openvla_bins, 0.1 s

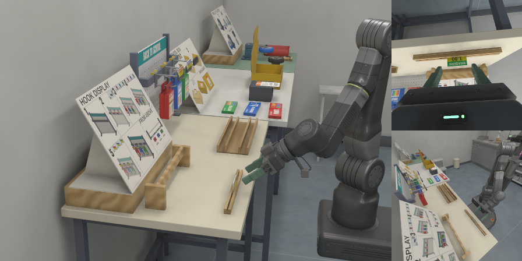R 159 131 1478, -76 53 37, -21 34 -92, 72. Base. Camera 1508, 1 -94 -35

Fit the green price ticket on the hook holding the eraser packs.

121 132 131 128 128 128 167 128 128 128
